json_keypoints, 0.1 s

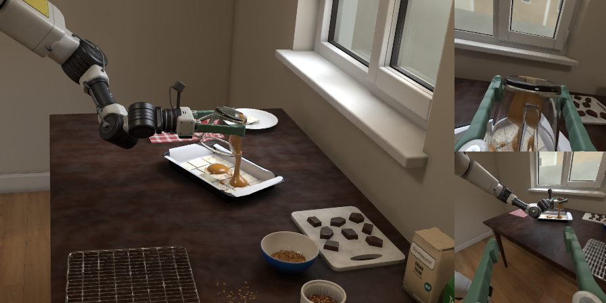R 422 -83 292, 7 98 -17, 99 -5 11, 124. L 740 593 189, 74 67 -3, 67 -74 0, 105. Camera 1495 -806 794, -44 80 -40, 86 51 6
{"right": {"points": [413.2, -200.6, 312.4, 350.3, -78.9, 283.8, 493.2, -86.4, 300.2]}, "left": {"points": [651.0, 512.8, 192.4, 781.8, 547.1, 188.5, 697.8, 639.7, 188.7]}}

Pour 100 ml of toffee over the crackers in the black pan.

{"right": {"points": [412.5, -200.9, 312.6, 349.7, -79.1, 284.0, 492.6, -86.8, 300.4]}, "left": {"points": [650.6, 512.5, 194.6, 778.4, 550.1, 190.4, 700.5, 636.0, 190.7]}}
